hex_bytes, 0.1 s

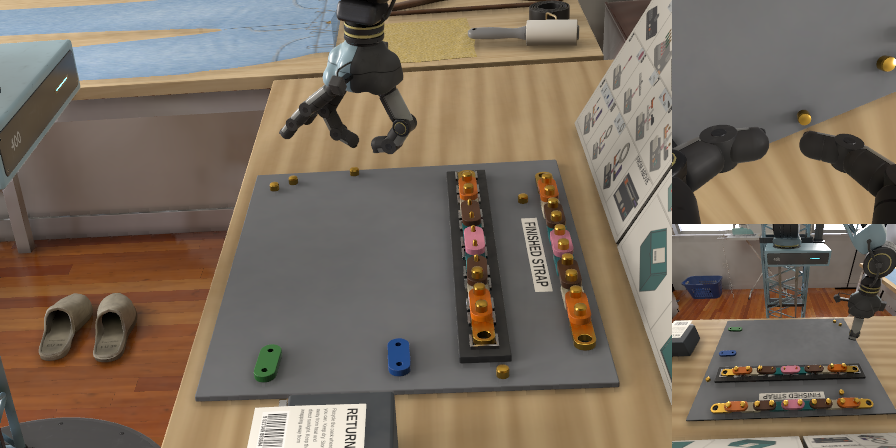R -14 689 1558, -6 100 3, -87 -7 50, 23, tips 0 -24 158, 30 124 157, 0 23 160, -30 124 157. Camera 1512, -4 47 88, 100 9 0

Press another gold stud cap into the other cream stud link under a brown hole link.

7F483684F8068047EAD8D800800800800800800800800800800800800
